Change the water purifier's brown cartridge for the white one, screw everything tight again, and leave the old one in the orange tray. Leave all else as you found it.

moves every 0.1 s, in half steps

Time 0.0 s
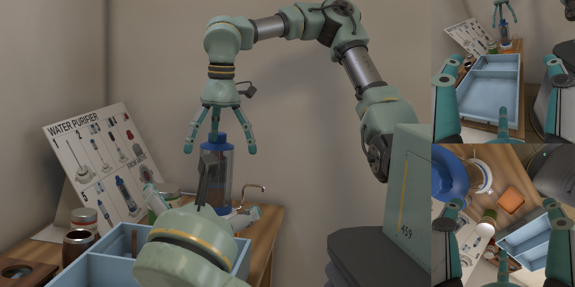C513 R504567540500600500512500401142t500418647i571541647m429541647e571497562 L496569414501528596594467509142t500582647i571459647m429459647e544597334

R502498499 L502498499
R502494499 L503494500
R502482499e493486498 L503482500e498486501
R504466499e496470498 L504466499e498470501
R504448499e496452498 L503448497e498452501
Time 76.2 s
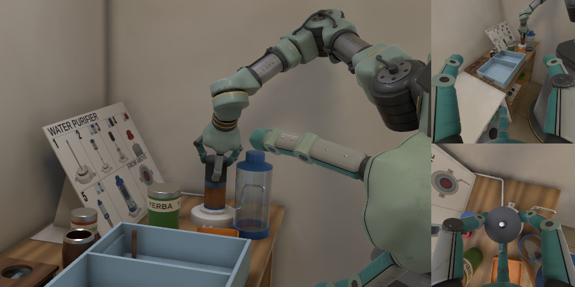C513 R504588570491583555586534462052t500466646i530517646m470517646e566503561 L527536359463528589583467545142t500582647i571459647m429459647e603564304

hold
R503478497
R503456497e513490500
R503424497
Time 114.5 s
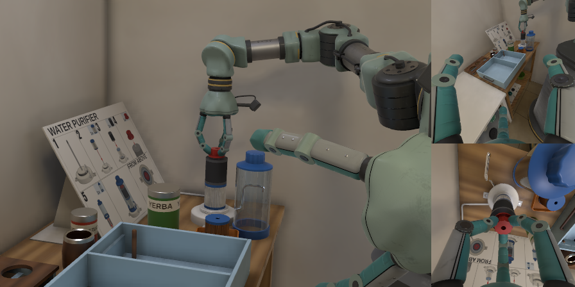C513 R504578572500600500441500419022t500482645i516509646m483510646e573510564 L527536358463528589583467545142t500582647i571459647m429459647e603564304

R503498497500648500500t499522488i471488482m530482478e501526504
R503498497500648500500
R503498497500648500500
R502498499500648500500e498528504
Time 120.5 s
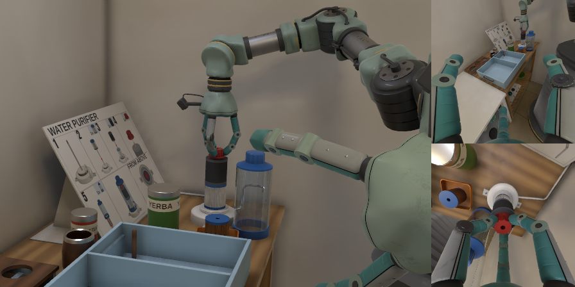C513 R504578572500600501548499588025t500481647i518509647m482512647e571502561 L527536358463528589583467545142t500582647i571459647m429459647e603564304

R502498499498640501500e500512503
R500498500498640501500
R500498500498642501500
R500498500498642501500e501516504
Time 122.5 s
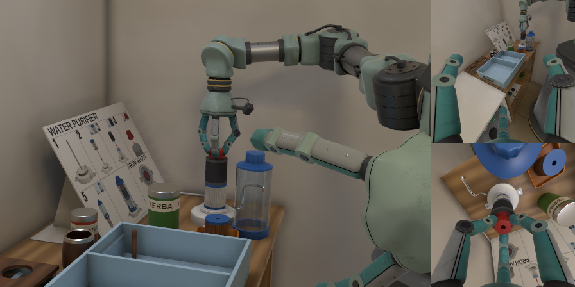C513 R504578572500600499404500473025t500481647i518509647m482512647e573513564 L527536358463528589583467545142t500582647i571459647m429459647e603564304

R502498499502642499500
R502498499502618499500t500523488i471484480m527482481
R502498499500576500500t500511494i484492490m515490491
R502498499502536499500t500497499i500501498m500498498
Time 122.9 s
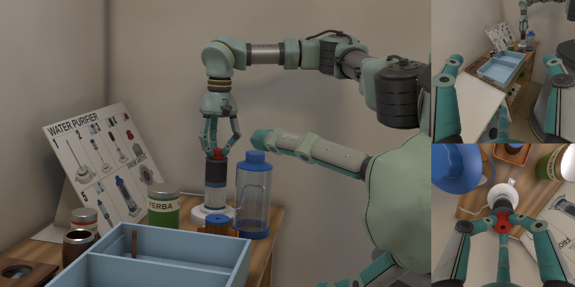C513 R504578572500600499405500533026t500480647i518509647m482512647e574516565 L527536358463528589583467545142t500582647i571459647m429459647e603564304

Rt500492500i506505499m494502499
Rt500491500i507506500m493502500
R504496499500500500500m493503500
Rt500498500i502502500m497501500
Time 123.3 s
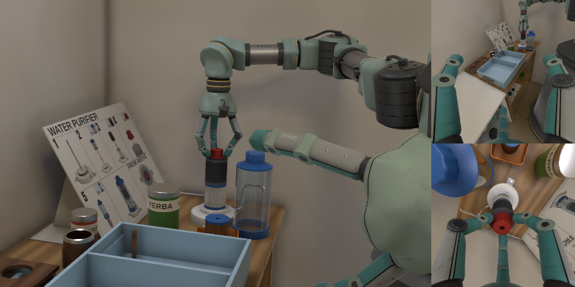C513 R503579571501600500406501535041t500471646i525514647m476514646e573516565 L527536358463528589583467545142t500582647i571459647m429459647e603564304

hold
Rt500501500
Ri500499500
R502498499500476500500
R502496499500434500500
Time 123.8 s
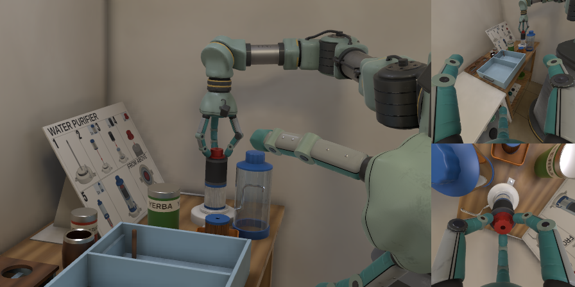C513 R504579572500600500406501533041t500472646i525514646m475514646e574516565 L527536358463528589583467545142t500582647i571459647m429459647e603564304

R502496499500394500500e497486497
R504496499500370500500
R504496499500362500500
R504498499500360500500
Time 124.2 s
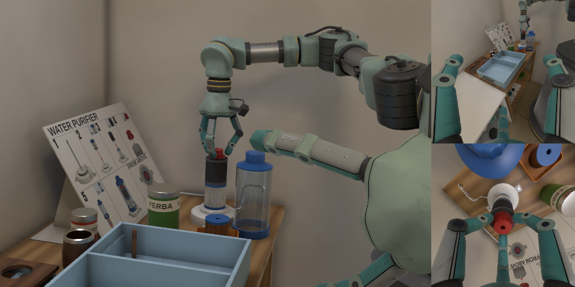C513 R504579571501600500404501470041t500472646i525514646m475514646e573513564 L527536358463528589583467545142t500582647i571459647m429459647e603564304

R502498499500360500500e495484497
R502498499500360500500
R502496499500360500500
R503496500500360500500e495486497
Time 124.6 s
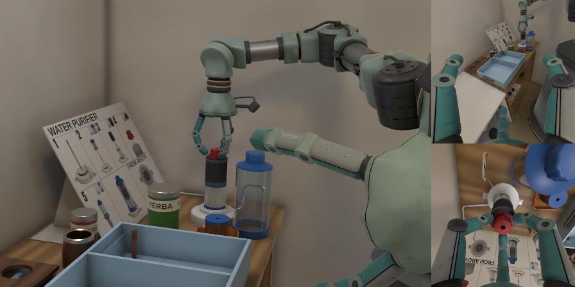C513 R503579571501600500453501412041t500472646i525514646m475514646e573510563 L527536358463528589583467545142t500582647i571459647m429459647e603564304

R504496499500358500500
R504496499498358501500
R504496499500358500500
R503496500500360500500e495488497
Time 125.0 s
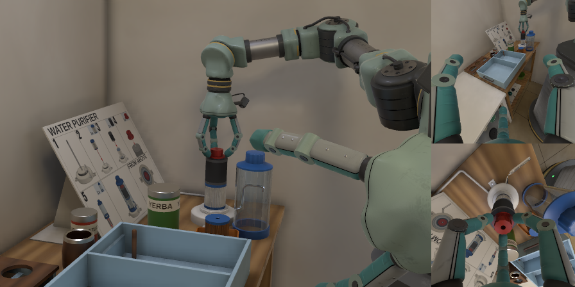C513 R504579571500600500530500405041t500472646i525514646m475514646e573507563 L527536358463528589583467545142t500582647i571459647m429459647e603564304

R502496499500360500500
R502498499500360500500
R503498500500360500500e495492497
R504498499500360500500
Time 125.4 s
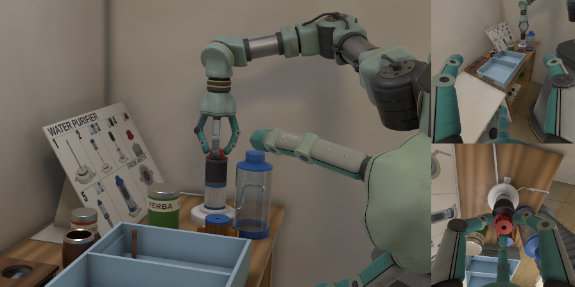C513 R503579571500600500589500454041t500472646i525514646m475514646e572505562 L527536358463528589583467545142t500582647i571459647m429459647e603564304

R504496499500358500500
R504496499500358500500e496494498
R503496500500358500500
R503496500498360501500
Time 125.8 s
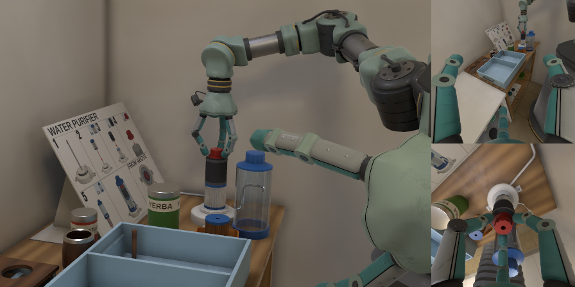C513 R504579571500600500595500531041t500472646i525514646m475514646e572503562 L527536358463528589583467545142t500582647i571459647m429459647e603564304

R503498500500360500500
R502496499500360500500e495492497
R502496499500358500500
R503496497500358500500
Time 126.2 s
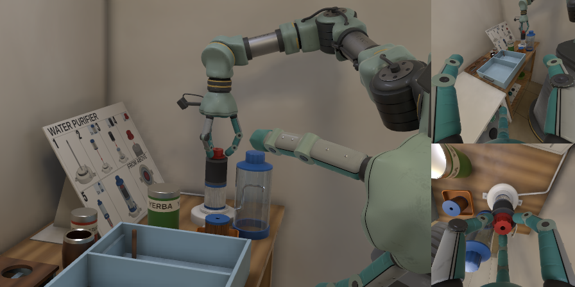C513 R503579571500600500545500589041t500472646i525514646m475514646e571502561 L527536358463528589583467545142t500582647i571459647m429459647e603564304

R503496500500358500500e496496498
R503498500500360500500
R503498500500360500500
R503498497500360500500e493496498
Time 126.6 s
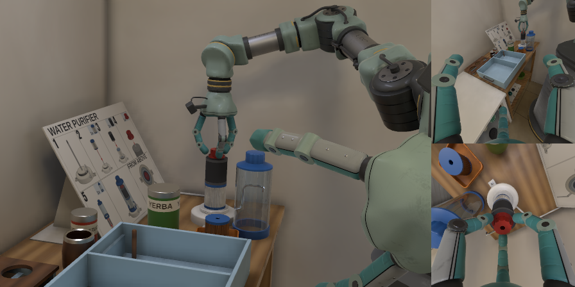C513 R503579572500600500468500595041t500472646i525514646m475514646e571501561 L527536358463528589583467545142t500582647i571459647m429459647e603564304

R503496497500384500500t500508500i493496500m507497500
R503496497500426500500t500512500i490495500m510495500
R503496500t500512500i490494500m510495500
Rt500503499i496498499m503498499
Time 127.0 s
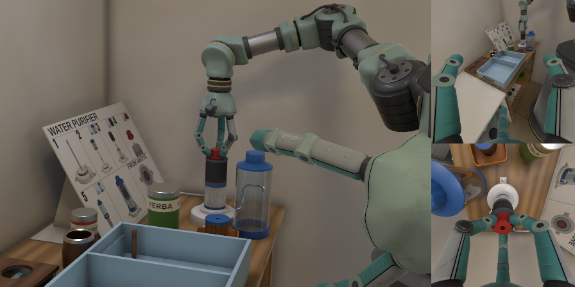C513 R503578571500600500426500567026t500480647i518511647m481511647e571500561 L527536358463528589583467545142t500582647i571459647m429459647e603564304

Rt500510494i486491492m514492492
Rt500519488i476485482m525486483
Rt500517491i478487486m522488487
hold
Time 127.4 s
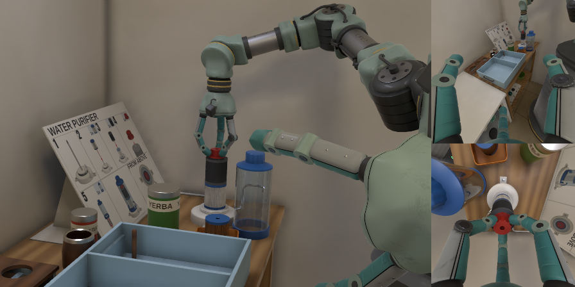C513 R503579571500600500425500567026t500480646i518510647m481510647e571500561 L527536358463528589583467545142t500582647i571459647m429459647e603564304

R504496499500508500500
R504496499499544498500m522488487
R504498499497586500500e497508503
R504498499497620500500
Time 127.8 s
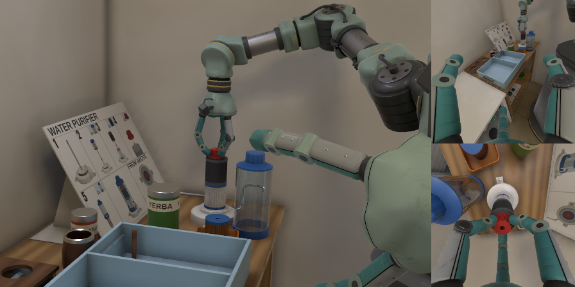C513 R503579571500600500446500584026t500480646i518510647m481510647e571500561 L527536358463528589583467545142t500582647i571459647m429459647e603564304

R504498499498634501500t500519490i475486484m525487484
R504498499500640500500t500522488i473484481m528485481e500510503
R503498497500640500500t500524487i470483478m530484479
R503498497500640500500
